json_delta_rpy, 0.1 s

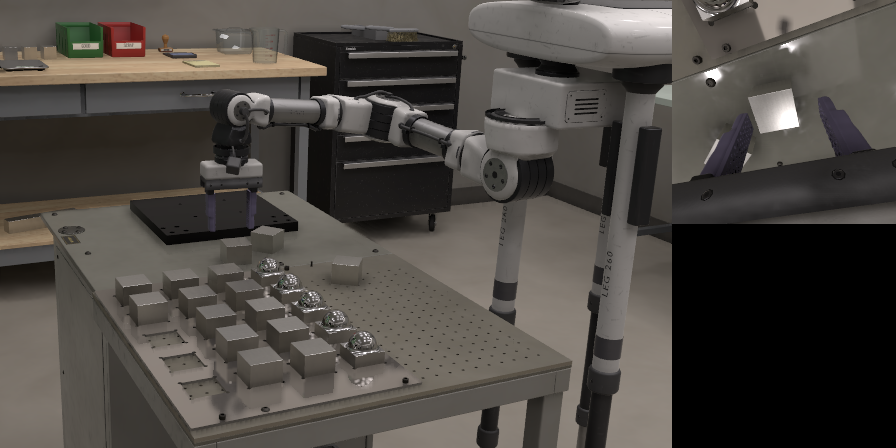R 681 -297 82, 1 1 -100, 100 -8 0, 66. Base. Camera 1306 1357 619, -44 -85 -29, -89 45 4

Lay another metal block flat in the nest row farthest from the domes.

{"arm": {"position": {"x": -2.3, "y": -3.9, "z": -3.8}}}
